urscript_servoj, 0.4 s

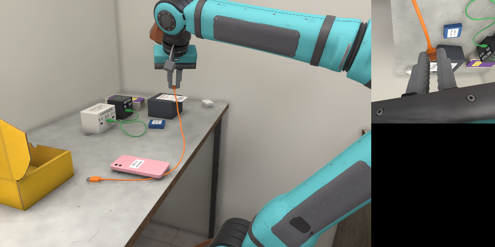R joints 19 -39 120 -25 81 55, 275 -173 1067, 13 -49 -86, 96 27 0, 11. Base. Camera 109 602 1248, 15 -92 -36, -99 -17 1
servoj([0.3346, -0.6805, 2.0969, -0.4361, 1.4184, 0.9595])
rq_move(229)
set_base([0.000, 0.000, 0.0000])

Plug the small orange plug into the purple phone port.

servoj([0.6729, -0.6456, 2.0837, -0.2499, 1.2202, 0.4947])
rq_move(254)
set_base([0.000, 0.000, -0.0003])
